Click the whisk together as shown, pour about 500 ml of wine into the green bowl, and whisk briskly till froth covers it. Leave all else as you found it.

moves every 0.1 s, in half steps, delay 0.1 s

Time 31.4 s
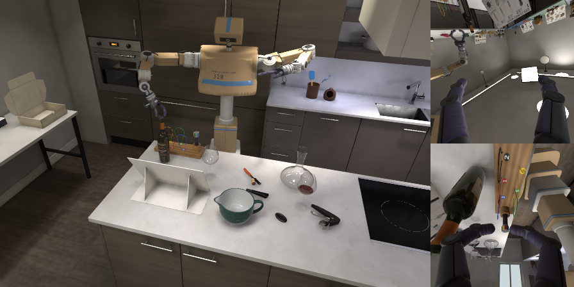C532 R421730697549586488525499597023t500480630i500520631e389649759 L583653697414507450548480414126t500575646i500426647e668640784

R497586497
R498570500498502502500
R500544502
R500524502
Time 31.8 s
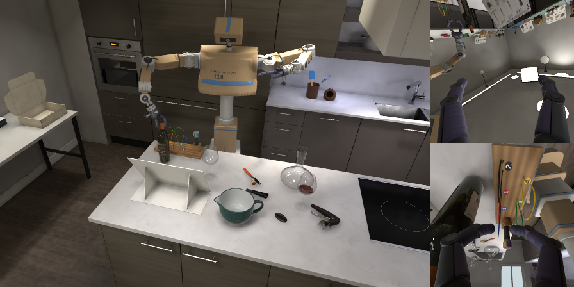C532 R420747696549586488526499596023t500480630i500520631e391657755 L583653697414507450548480414126t500575646i500426647e668640784

R500508502
R500504502
hold
R502498502
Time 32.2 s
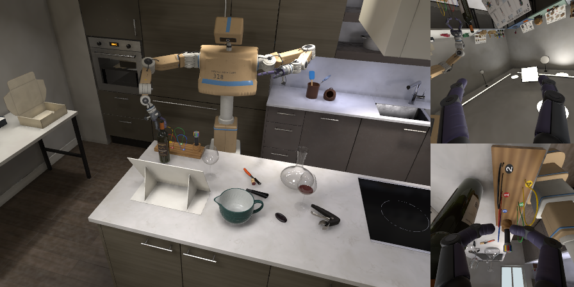C532 R420750696549586487527499596023t500480630i500520631e391658754 L583653697414507450548480414126t500575646i500426647e668640784

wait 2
R504504499
R509512498
R515520495
R520526492498502502500
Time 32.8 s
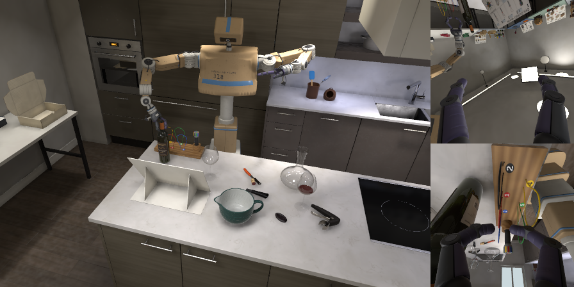C532 R421751696549586487527499596023t500480630i500520631e392659753 L583653697414507450548480414126t500575646i500426647e668640784

R522526495
R516520502
R512514503
R508508502
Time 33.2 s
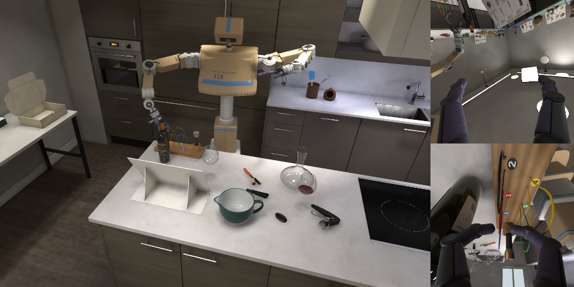C532 R425757695548587486528500596023t500480630i500520631e393662751 L583653697414507450548480414126t500575646i500426647e668640784

hold
hold
hold
Rt500507500i500495500
hold
